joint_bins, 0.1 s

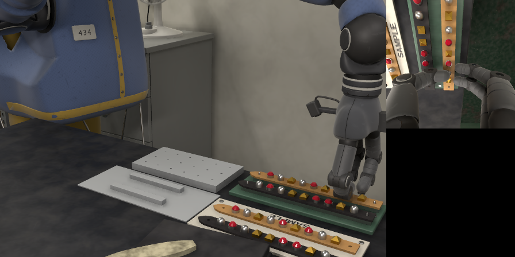R joints 111 9 -128 60 -69 34 44, 989 -86 25, 0 0 -100, -14 99 0, 8, tips 0 -13 152, 15 17 160, -15 17 160. Torso joints 444. Base. Camera 1312 -801 396, -66 68 -32, 72 70 0

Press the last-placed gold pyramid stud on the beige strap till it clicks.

128 128 128 128 128 128 128 26 128 126 130 128 128 128 128 128 128 128 128 128 128
